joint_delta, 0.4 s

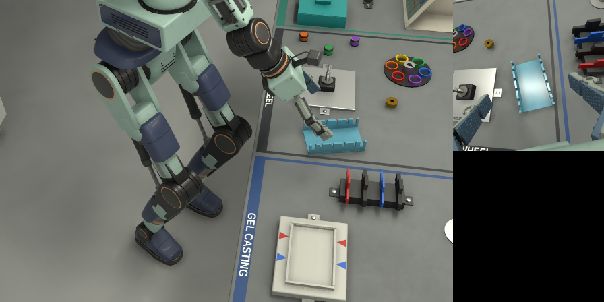R joints 61 39 41 125 48 15 65, 512 -60 891, 47 40 -79, 64 -77 -1, 138. Torso joints 353. Base. Camera 914 -1009 1850, -39 56 -73, 82 57 0

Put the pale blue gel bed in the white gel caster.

R470534511490510455495500
